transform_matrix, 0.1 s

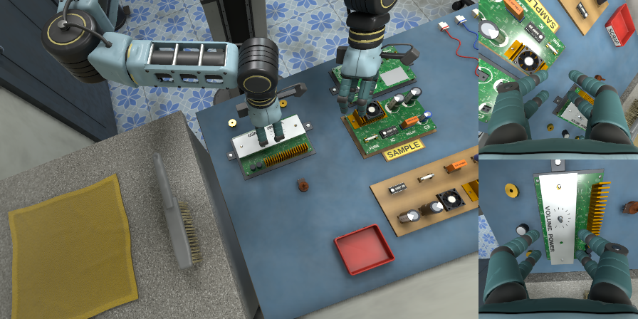R 449 -7 80, 0 -1 -100, 100 10 0, 55, tips 18 -35 131, 19 36 131, -19 36 131, -19 -36 131. L 461 199 113, 44 -3 -90, 70 -62 36, 29, tips 18 23 131, 19 -22 131, -19 -23 131, -19 23 130. Base. Camera 731 -40 660, -35 -7 -93, 19 97 -14
right matrix: -0.098 0.995 0.003 0.449 0.995 0.098 -0.006 -0.007 -0.006 0.002 -1.000 0.080; gripper: 0.055; thumb: 0.018 -0.035 0.131; index: 0.019 0.036 0.131; middle: -0.019 0.036 0.131; ring: -0.019 -0.036 0.131
left matrix: 0.565 0.699 0.438 0.461 0.787 -0.616 -0.031 0.199 0.248 0.362 -0.898 0.113; gripper: 0.029; thumb: 0.018 0.023 0.131; index: 0.019 -0.022 0.131; middle: -0.019 -0.023 0.131; ring: -0.019 0.023 0.130
base: 0.000 0.000 0.000

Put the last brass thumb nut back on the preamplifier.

right matrix: 0.102 0.995 -0.008 0.428 0.994 -0.102 -0.025 -0.032 -0.026 -0.005 -1.000 0.082; gripper: 0.035; thumb: 0.018 -0.023 0.131; index: 0.019 0.024 0.131; middle: -0.019 0.024 0.131; ring: -0.019 -0.024 0.131
left matrix: 0.580 0.720 0.381 0.447 0.786 -0.617 -0.029 0.179 0.214 0.317 -0.924 0.108; index: 0.019 -0.023 0.131
